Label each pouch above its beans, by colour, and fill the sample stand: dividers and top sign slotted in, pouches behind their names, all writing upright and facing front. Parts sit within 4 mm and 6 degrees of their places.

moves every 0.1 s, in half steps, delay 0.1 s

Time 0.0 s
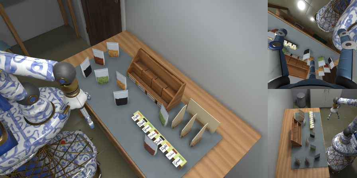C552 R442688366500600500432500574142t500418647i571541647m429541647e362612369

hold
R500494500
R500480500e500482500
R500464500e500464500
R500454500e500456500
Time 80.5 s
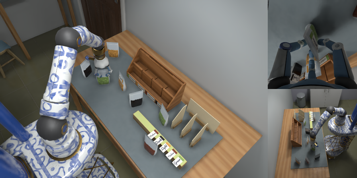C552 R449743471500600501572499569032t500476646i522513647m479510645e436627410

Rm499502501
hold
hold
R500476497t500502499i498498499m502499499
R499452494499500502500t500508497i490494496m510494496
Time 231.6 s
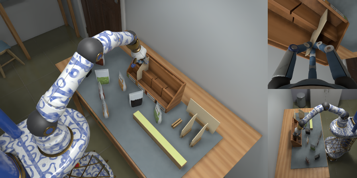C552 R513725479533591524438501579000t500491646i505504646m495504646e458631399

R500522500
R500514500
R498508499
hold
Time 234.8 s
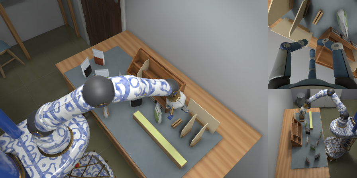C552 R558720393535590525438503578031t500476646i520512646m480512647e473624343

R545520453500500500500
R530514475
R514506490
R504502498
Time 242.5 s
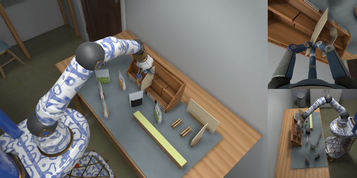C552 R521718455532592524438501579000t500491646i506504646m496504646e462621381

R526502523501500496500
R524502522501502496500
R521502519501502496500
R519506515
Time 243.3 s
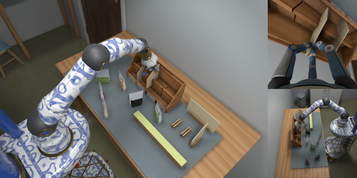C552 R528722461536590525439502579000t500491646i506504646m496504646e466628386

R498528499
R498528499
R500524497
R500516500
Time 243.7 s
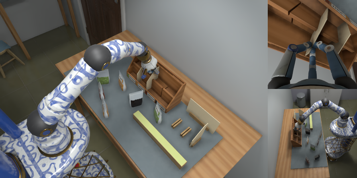C552 R528728461536590525439502579000t500491646i506504646m496504646e466630388

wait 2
R500502500
hold
Rt500517490i479488484m522487483
Rt500506497i492495495m508495495
R498500499t500499500i501500500m499500500
Rt500499500i501501500m499501500
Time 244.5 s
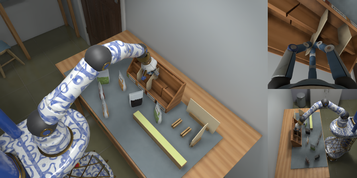C552 R528729461536590525439502579001t500489646i507504646m495504646e466630388

Rt500499500i501501500m499501500
Rt500498499i502501499m499501499
R498496499t500495500i505503500m494503500
R492478494t500487499i510505500m488506500
R488460486t500489500i511506500m488506500
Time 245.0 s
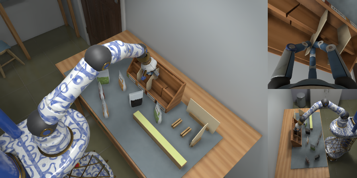C552 R528729461536590525439502579006t500486646i509506646m493506646e466630388

R492458473t500494500i509504500m491504500
R507466459500498500500
R529474430i502501501
R546484403
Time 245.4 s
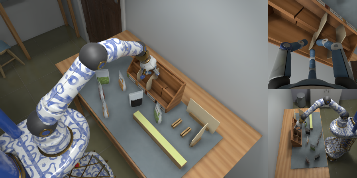C552 R527721455536590525439502579029t500476646i519511646m481511646e464623382

R557492386
R562496383
R562500383
R564500381499500502500
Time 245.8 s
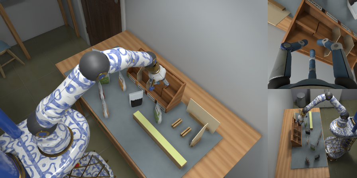C552 R540718429536590525439502579030t500477646i520512647m480511646e469620362

R565502382
R565502382
R566502380
R566502380
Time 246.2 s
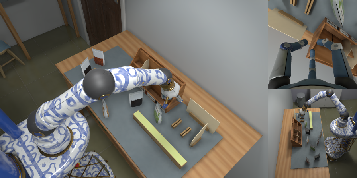C552 R555718403535590525438502579030t500477646i520512647m480511646e474624345

R567504383498498499500
R570508386
R570516400
R566520419500500500500
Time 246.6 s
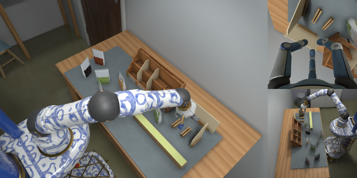C552 R570720378535590525438503578030t500477646i520512647m480511646e479635331

R551520448
R534516472500500500500
R517508490
hold
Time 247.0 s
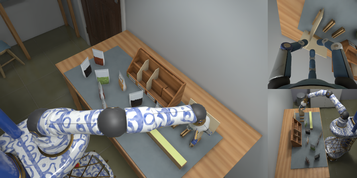C552 R580724367534590526437502578030t500477646i520512647m480511646e484644329

hold
hold
hold
R507516505t500504500i495497500m504498500
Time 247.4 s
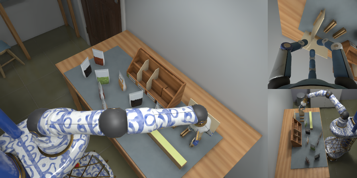C552 R580724368534590525437502578030t500477646i520512647m480511646e484643329

R511532508
R513536509t500504500
R511530508t500504500i495497499m504498500
R505516506t500504500i495497499m504498500
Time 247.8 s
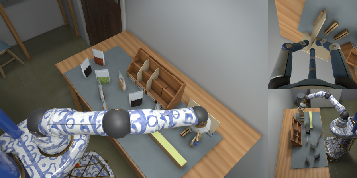C552 R582730369534590525437502578021t500481646i516509647m484509646e486649332

Rt500504500i495497500
Rt500504500i496498500m504498500
Rt500504500i496498500m504498500
Rt500504500i496498500m504498500
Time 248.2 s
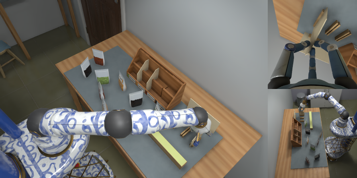C552 R583731370535590525437502578012t500485646i511506647m487508646e487650332

Rt500504500i496498500m504497500
R500500500t500505500i496497500m504497500
Rt500499500i500499500m504497500
Rm505497500
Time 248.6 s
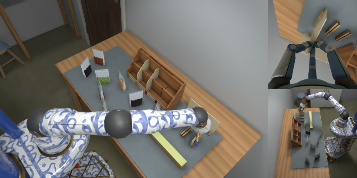C552 R583731370535590525437502578004t500489647i507505647m491505647e487649332

Rt500506497i493496496m506496496
Rt500517492i482489488m515491489
Rt500525486i472484478m524486479
Rt500525484i471483475m526484476
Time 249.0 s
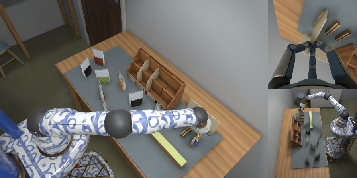C552 R583731370535590525437502578000t500490646i506504646m494504646e487650332

hold
Rt500523485m526484476
hold
hold
R500478500
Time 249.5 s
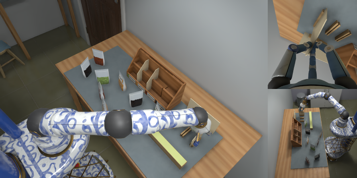C552 R583731370535590525437502578000t500491646i505504646m495504646e487650332

R500456500
R495446504
R487448515e489470502
R470446540500502503500e483458507
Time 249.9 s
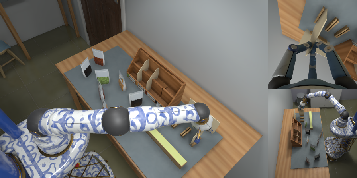C552 R582723370535590525437502578000t500491646i505504646m495504646e485646332

R454446563499502504500
R438444581499502504500
R429444592501502506500
R428442593500502507500
